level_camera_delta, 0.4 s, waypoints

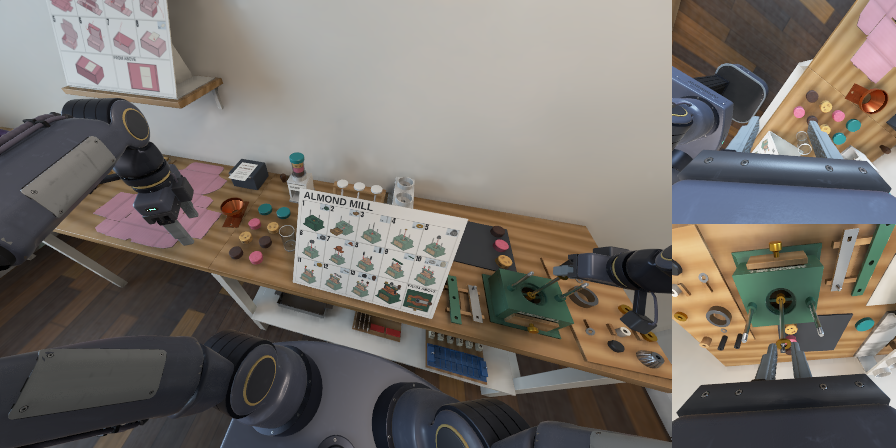R 534 468 249, 12 88 45, -97 0 26, 19. L -322 377 314, 1 100 0, -27 1 96, 70. Base. Camera 658, 0 76 65, 100 0 0

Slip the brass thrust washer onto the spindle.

R501548499499500500494 L500500500500500500500
